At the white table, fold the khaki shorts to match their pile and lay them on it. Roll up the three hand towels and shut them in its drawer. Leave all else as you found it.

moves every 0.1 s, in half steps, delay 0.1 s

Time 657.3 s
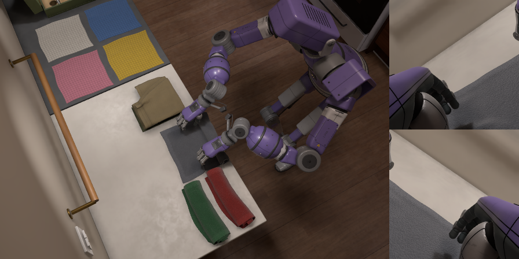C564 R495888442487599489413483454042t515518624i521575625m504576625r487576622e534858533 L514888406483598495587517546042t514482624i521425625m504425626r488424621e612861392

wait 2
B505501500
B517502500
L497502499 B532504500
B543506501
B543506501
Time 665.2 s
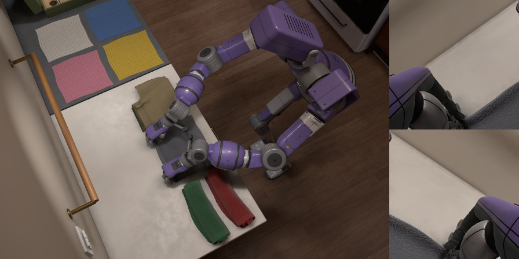C564 R455899425485598489411481459000t515536625i521552626m504551627r487548622e518857508 L472899388482598495589519542000t514463624i522448626m503451625r488453622e578858393

R477500491495498511500 L479500490496498508500
R480500492496498508500 L483500492496500508500
R487500494 L487500492497500507500i496527486
R492500496498500504500 L491500494
L494500499499500503500
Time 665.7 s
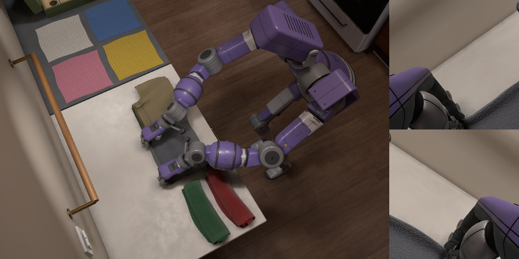C564 R450899422478597486413474458000t515536625i521552626m504551627r487548622e518857506 L467899386476597492587525542000t514463624i522448626m503451625r488453622e576857395

R497502499 Lm502514492
hold
hold
hold
R506492501 L506494501
R511484502 L511486502498500501500
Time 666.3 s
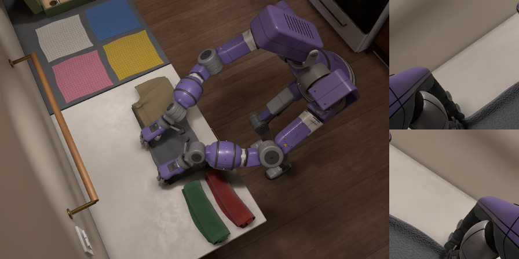C564 R450899422478597486413474458000t515536625i521552626m504551627r487548622e518857506 L467899386475597492587526542000t514463624i522448626m504451625r488453622e576858395

R517476503499500503500 L517476503
R519472504 L519470504499500503500
R523468506499500503500e491494523 L523466506499500503500t506460478
R524466508499500503500 L526466507499500503500e522498476
R526464509 L526466509499500503500e520496477
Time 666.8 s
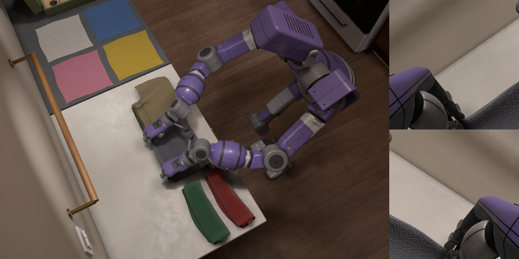C564 R455892423476596485413472459000t515536625i521552626m504551627r487548622e517856511 L472892387473596491587528542000t514463624i522448626m504451626r488453622e582859389

R527466511498500501500 L525466512498500501500
R526468514498500501500 L526468514498500501500
R526464514499500503500 L526466514
R528466513499500503500 L528468513499500503500
R529468514 L529466514
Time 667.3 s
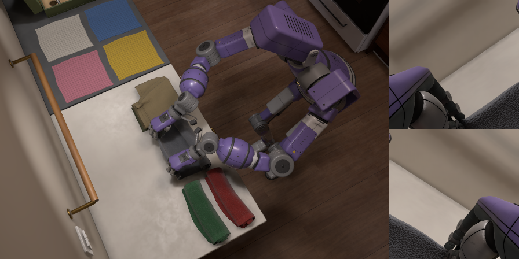C564 R462882427474595484414470459000t515536625i521552626m504551627r487548622e516855517 L479882391471595490586530541000t514463624i522448626m504451626r488453622e587859385

R527470515498498501500 L528468517498500501500
R528472517 L528470517498500501500
R533474517499500503500 L530474516
R533476517 L533478517499500503500
R533480517499500503500 L536480517
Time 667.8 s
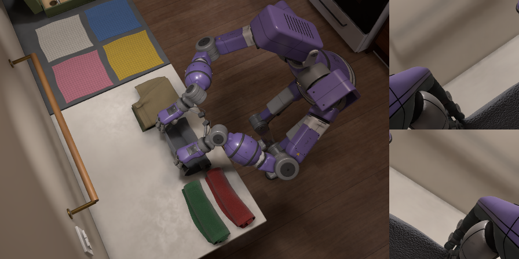C564 R470874431472594483415467459000t515536625i521552626m504551627r487548622e516855523 L487874395469595489585532541000t514463624i522448626m504451626r488453622e591859382

R535480520499500503500 L537480519499500503500e517498486
R538480520498500504500 L536480522498500504500e517496486
R539482519 L538482520
R538488520499500503500e501498519 L538486520498500501500
R539492519499500503500e502500521 L538492520498500504500
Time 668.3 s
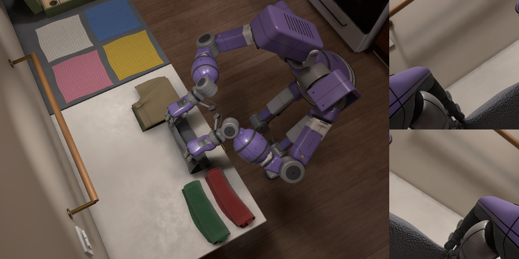C564 R480869436469593481416464460000t515536625i521552626m504551627r487548622e516856528 L497869400466593488584536541000t514463624i522448626m504451626r488453622e596859379

R538496520498500504500e503504519 L538498520
R539502519498500504500 L539502519498500504500
R538508520499500503500 L538508520
R539512522499500503500 L539512522499500503500
R541516521498500504500 L541516521498500504500
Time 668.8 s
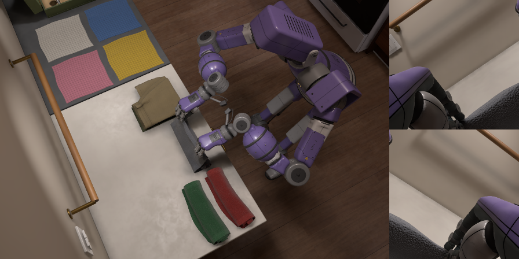C564 R490869441466592480417461460000t515536625i521552626m504551627r487548622e518858534 L508869405463592486583539540000t514463624i522448626m504451626r488453622e602863378

R541520521498500504500 L541520521498500504500
R537522519498500504500 L537522519498500504500
R533524517498500504500e512512518 L534524518498500504500
R530526516499500506500 L530526516498500504500
R527528515499500506500 L527528515498500504500e526510499
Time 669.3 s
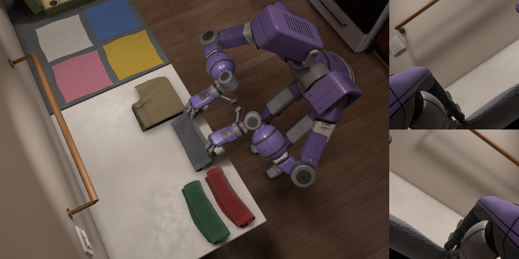C564 R501876447462590478419456461000t515536625i521552626m504551627r487548622e522863539 L518876411459590484581544539000t514463624i522448626m504451626r488453622e610868378

R526532514 L524530515498500504500
R525536512498500504500 L523536513498500504500
R523540513499500506500 L523540513498500504500
R522540512499500506500 L522540512496500505500
R519540511496500505500 L521542510497502507500
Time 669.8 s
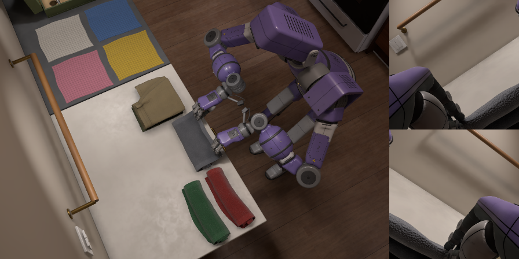C564 R508885450458587476421452462000t515537625i521552626m504551627r487548622e528868544 L525885415455587482579548538000t514463624i522448626m504451626r488453622e618872380

R518544509497500507500e519514518 L518544509497500507500
R517544508496500508500e518514517 L517544508496500508500
R516542509494500509500e520516515 L516542509496500508500
R517532510495500511500 L518532509495500511500
R519518511495500511500 L518518509493500512500
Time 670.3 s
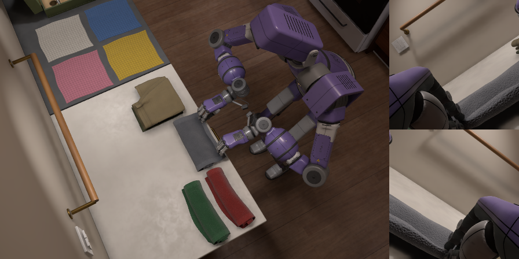C564 R512895453452583473425445464000t515537625i521553626m504551627r487549622e533873548 L529895417449584479575555536000t515463624i522448626m504451626r488453622e627877382

R518510509495500511500 L518510509495500511500
R514506507496500508500 L514506507496500508500t506460478
R508504504
L501500502
L500500500501500502500
